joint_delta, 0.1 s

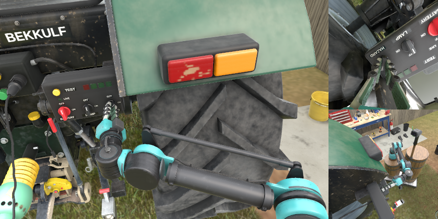R joints -111 40 79 -90 66 -43, 107 864 1352, 71 71 0, -48 48 73, 11. Camera -331 288 1838, 64 49 -59, 57 -82 -7

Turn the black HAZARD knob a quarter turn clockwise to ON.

R500501499501500756489
